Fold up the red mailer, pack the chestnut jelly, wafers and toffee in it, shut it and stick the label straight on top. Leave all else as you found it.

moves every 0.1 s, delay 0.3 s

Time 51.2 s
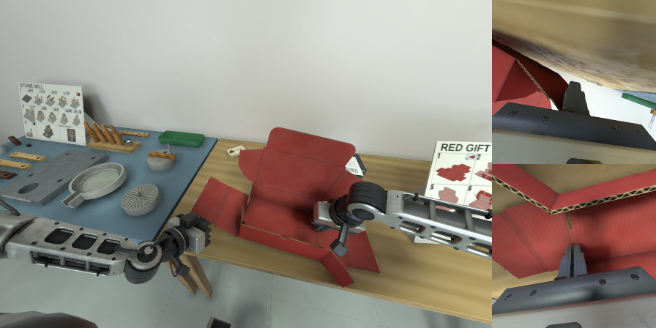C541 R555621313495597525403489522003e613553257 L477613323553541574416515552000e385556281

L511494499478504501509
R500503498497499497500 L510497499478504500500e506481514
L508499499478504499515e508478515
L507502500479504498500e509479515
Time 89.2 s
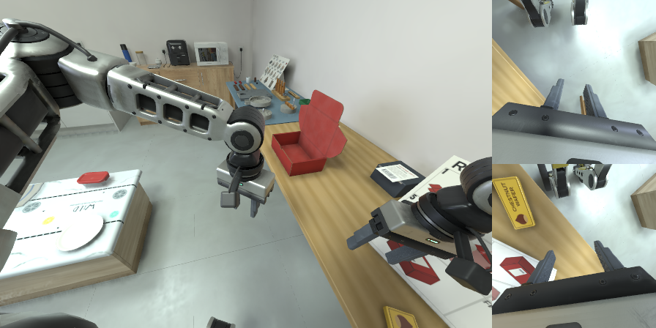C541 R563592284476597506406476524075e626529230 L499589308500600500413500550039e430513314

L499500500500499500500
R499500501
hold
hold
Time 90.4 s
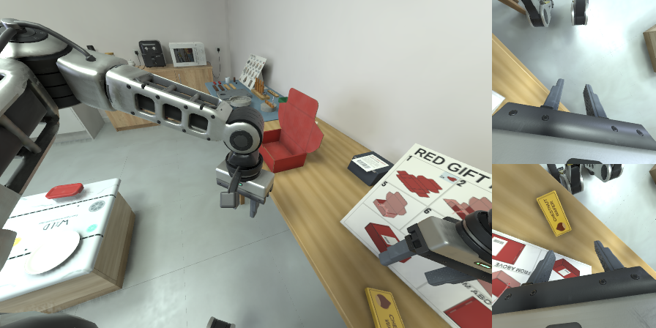C541 R579593274486599506408485536075e627533211 L499589308500600500413500549039e430513314

R544503457498514494500e474516444
R539503453499514496500e467514447
R534502450499515498500e462511448
R531502447499515499500e458508453
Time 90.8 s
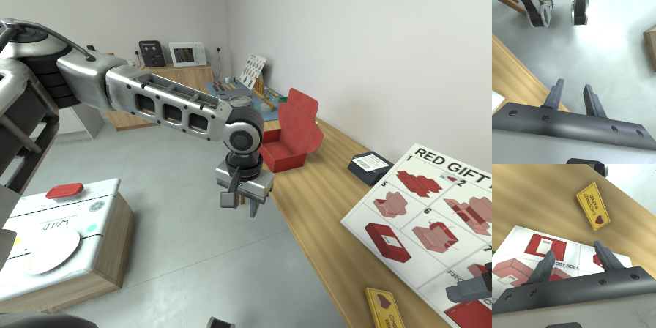C541 R603594256500600505417497556075e618540180 L499589308500600500413500549039e430513313

R529503447499515499500e457506459
R529503447499516499500e459504467
R531503448500516499500e464502476
R534504451500515500500e473502484
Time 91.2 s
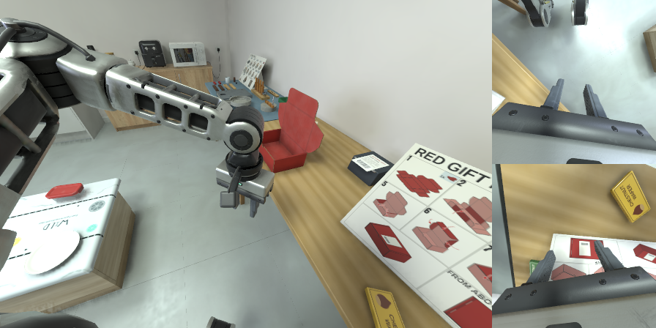C541 R616595237503600504429499571075e604544163 L499589308500600500413500549039e430513314

R541505460499513500500e490500494
R549507471499511500500e506500503
R555509485500509499500e521501513
R558510498500507499500e533500522
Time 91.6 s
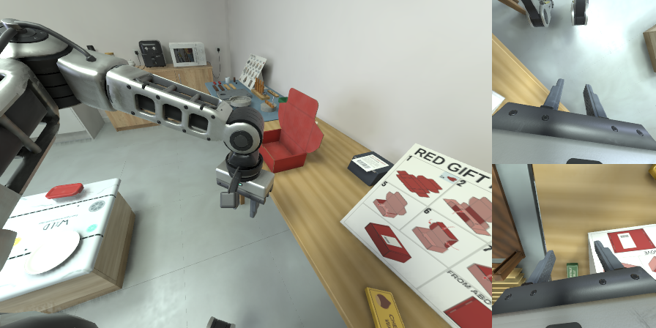C541 R630597214504600503448499585075e589545152 L499589308500600500413500549039e430513314

R559510510499505499500e540499530
R557510520500503499500e542499537
R554510528500502499500
R549509533500502499500
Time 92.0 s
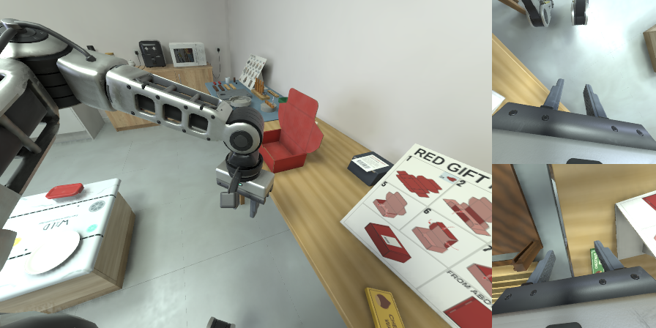C541 R652600206504600502460499592075e596545157 L499589308500600500413500549039e430513314

R539506529500502499500
R527503522
R514501513
hold
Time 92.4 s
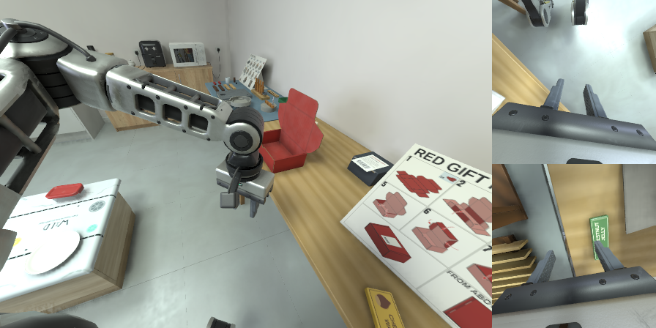C541 R678605217504600502465499594075e616543178 L498589308500600500413500549039e430513314

hold
hold
hold
hold
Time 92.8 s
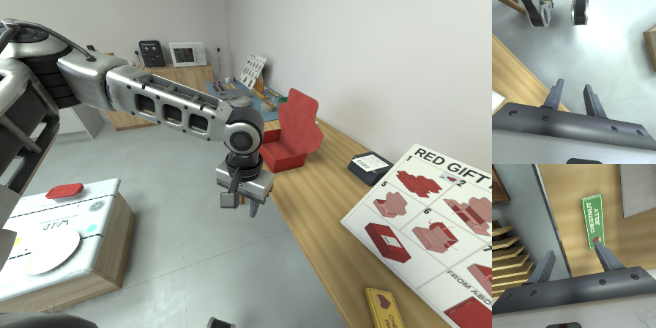C541 R683606221505600502465500594075e619542183 L499589308500600500413500549039e430513314

R495507508
R489515516
R485520522500500499500
R485523523
R487528519500501499500
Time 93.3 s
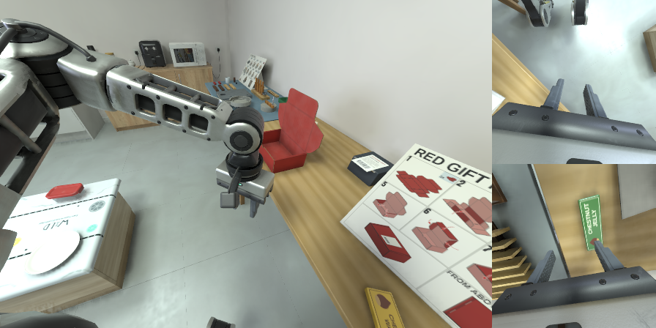C541 R681608223505600502465500594075e619542183 L499589308500600500413500549039e430513314

R491531513
R496526506
R499518502
R500509500
